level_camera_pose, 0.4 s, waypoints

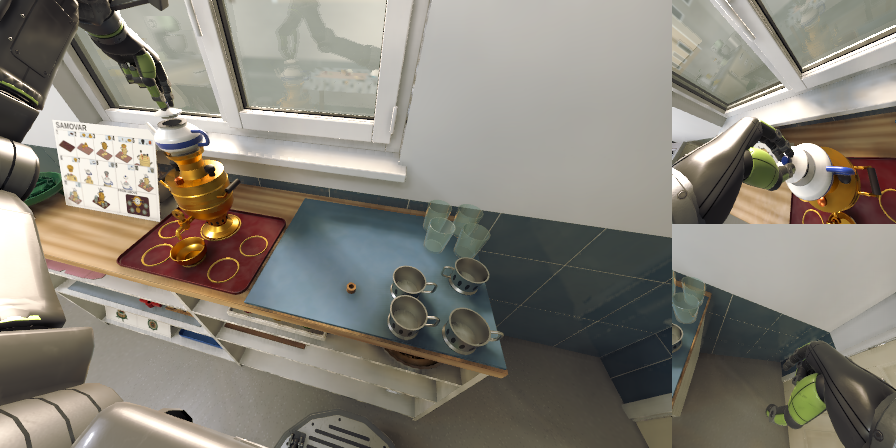R 506 241 118, 1 100 -1, 68 0 73, 38, tips 15 10 124, 15 84 125, 6 43 74, -10 40 66, -22 39 60. L -388 152 565, -1 100 -1, 27 -1 -96, 7, tips 15 -36 124, 24 -56 124, 6 -59 125, -10 -43 56, -22 -42 51. Base. Head 14 43. Camera 544, 0 68 73, 100 0 0
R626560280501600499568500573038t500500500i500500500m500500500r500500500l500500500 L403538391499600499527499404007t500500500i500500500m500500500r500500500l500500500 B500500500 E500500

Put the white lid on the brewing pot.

L403539391498600501527501404000t500489496i499505498m500507497l501501501
